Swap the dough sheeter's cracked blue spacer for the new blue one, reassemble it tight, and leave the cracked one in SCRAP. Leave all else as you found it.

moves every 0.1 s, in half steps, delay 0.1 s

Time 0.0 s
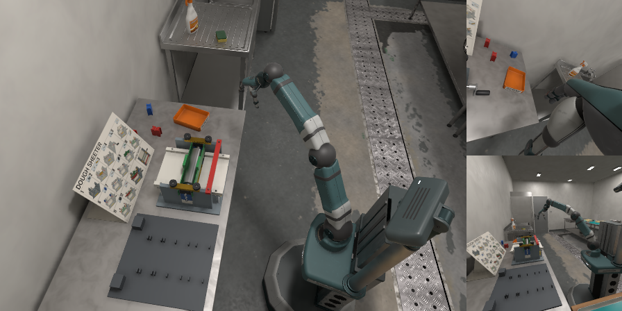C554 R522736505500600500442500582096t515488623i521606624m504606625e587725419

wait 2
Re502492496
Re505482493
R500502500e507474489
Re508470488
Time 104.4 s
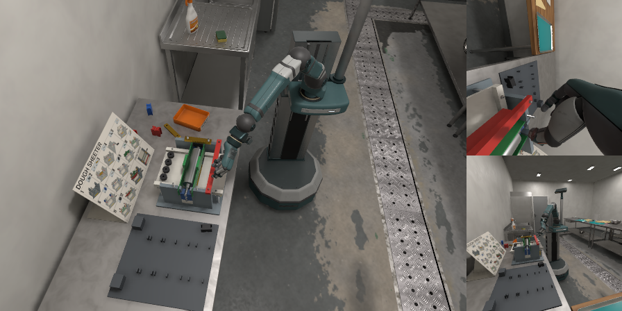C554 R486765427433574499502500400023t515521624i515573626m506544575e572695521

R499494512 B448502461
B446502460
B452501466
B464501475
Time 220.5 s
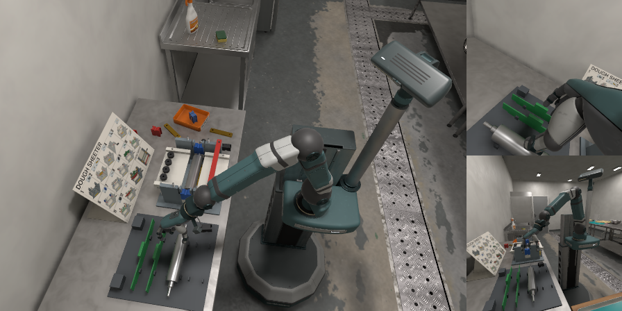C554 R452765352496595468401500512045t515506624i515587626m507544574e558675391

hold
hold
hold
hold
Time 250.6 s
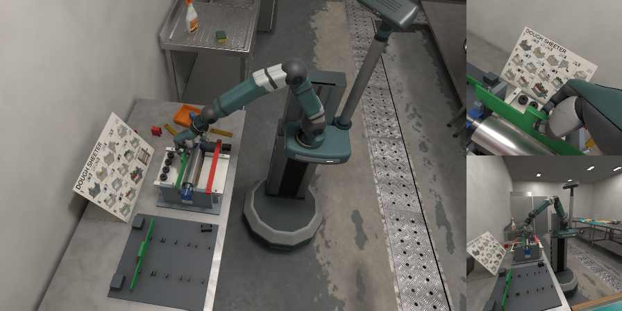C554 R452769449497596473401502515001t516535623i516557626m506545563e560679479

R495502502
R496504500
R503506499
R504508500
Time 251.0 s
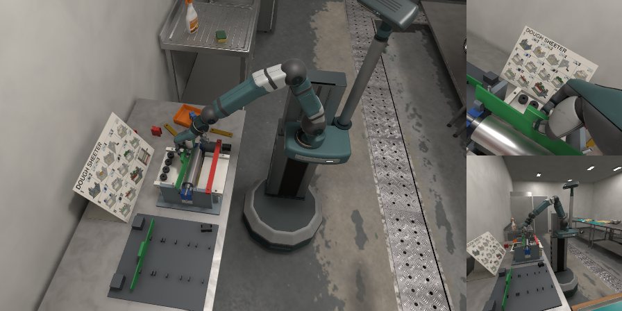C554 R452770449497596473401502515001t516535623i516557626m506545563e559679479

R500508500
hold
R500506500
hold
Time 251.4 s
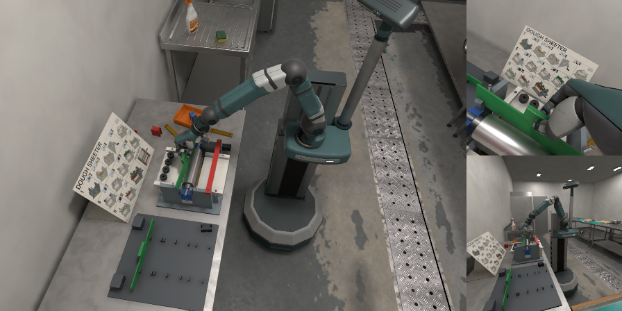C554 R452771449497596473401501515001t517535623i516557626m506545563e559679479

Ri502488496
R500508500
R500520500
R499534502
R499546502
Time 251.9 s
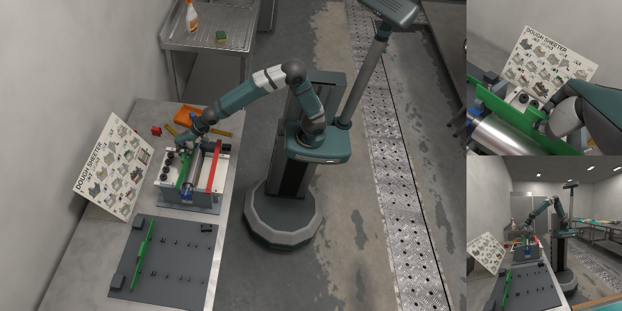C554 R452771449497596473401501515001t517535623i516557626m506545563e559679478

R497548501t499510497
R497542501
R502546501
hold
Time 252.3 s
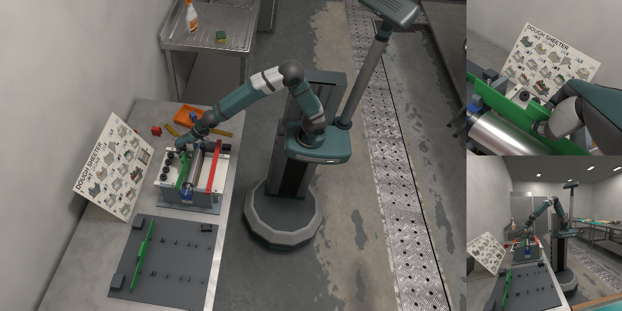C554 R451775450496596473401500515002t518532624i517552624m507545559e556681478

R506544497
R507542495497502496500
hold
R507538492
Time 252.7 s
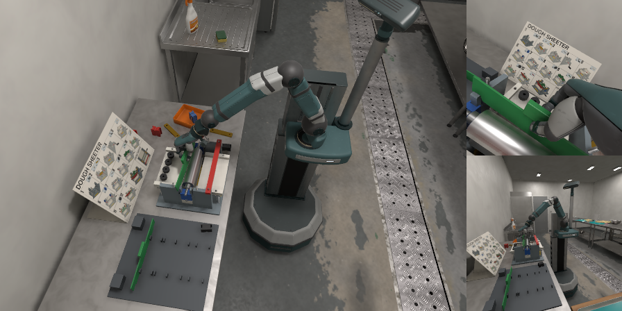C554 R451776450496597474401500514002t519530625i517549623m507545558e556681478

R500512491
R496500500499500502500
R497498501
hold
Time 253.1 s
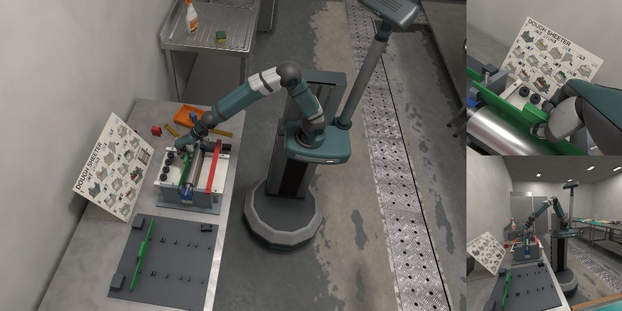C554 R451778451499597475401502514005t516526625i518546622m507547561e555682478

R498500499
hold
Rt501517496
hold
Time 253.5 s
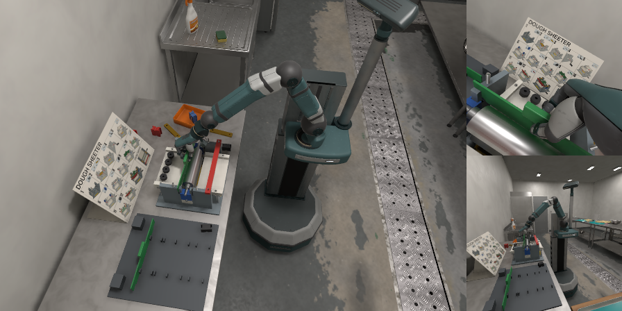C554 R452778451498597474401502514003t515528625i518545622m506547563e555681478

hold
hold
hold
hold
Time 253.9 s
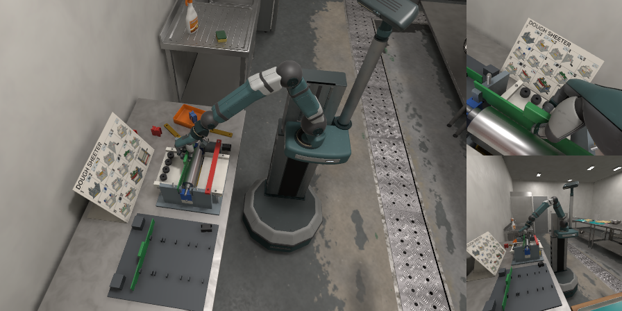C554 R452778450498597474401502514003t514529625i518545622m506547563e555681478

hold
R495502509
hold
hold
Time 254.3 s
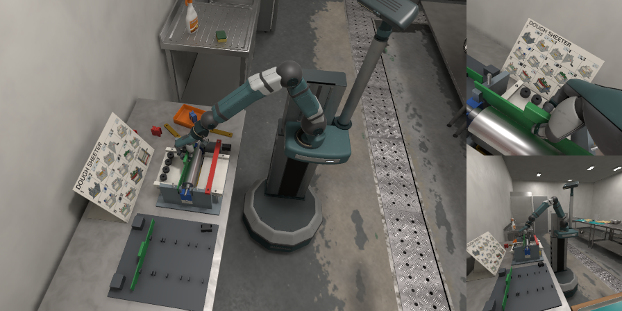C554 R452778450498597474401502514003t514529625i518545622m506547563e555681478

hold
hold
R498500504
R499496502501500503500
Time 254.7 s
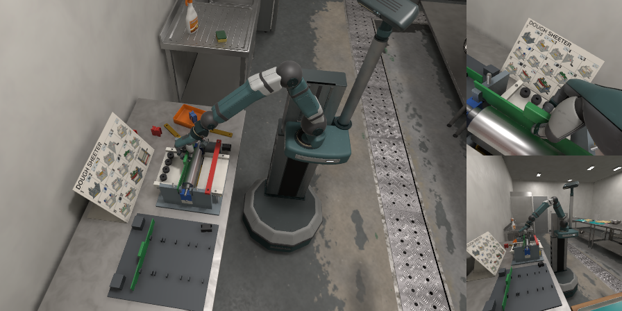C554 R452778450498597474401502514003t514528625i518545622m506547563e555681478

R499496502
hold
hold
hold
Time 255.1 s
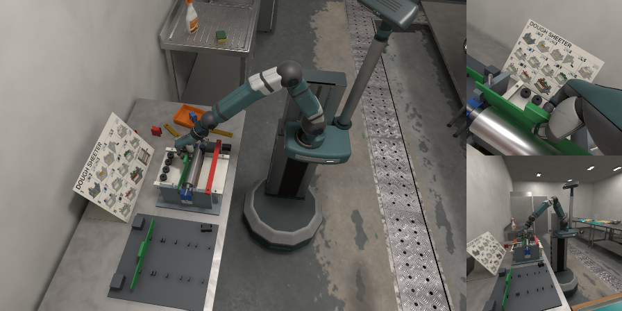C554 R452777449498597474401502513003t514529625i518546622m506547563e556681478

R492502507
R486502508
R486502508
hold
hold
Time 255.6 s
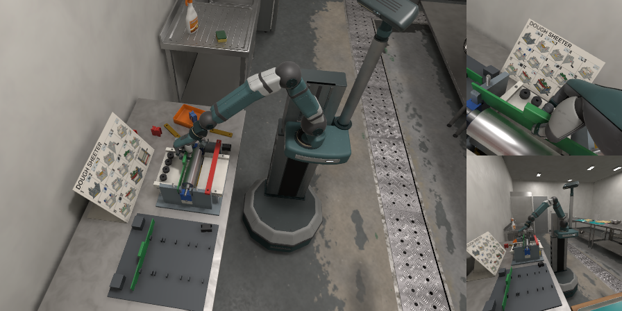C554 R450778449498597475401502513003t513529625i518546622m506547563e554682478

hold
R497502505
R498504504
R499504502499500502500
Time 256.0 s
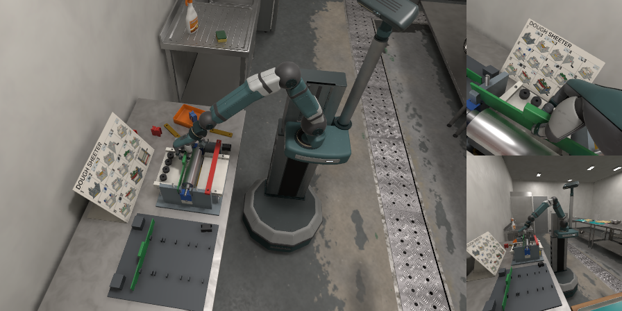C554 R450778450498597475401502513003t514528625i518545622m506547563e554682478

R500504500
R497504501
R496504503
R498506504502500501500
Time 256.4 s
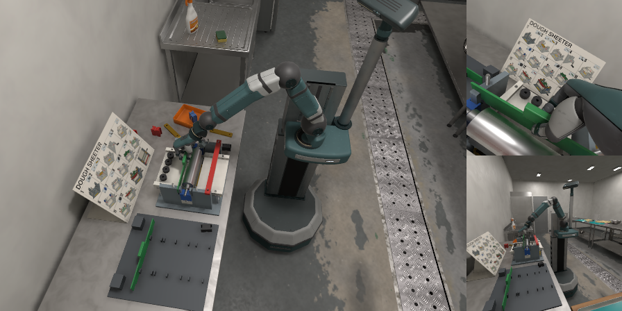C554 R450778449498597474401502513003t513529625i518545622m506547563e554682477

R499506506
R499508506
R499508506
hold
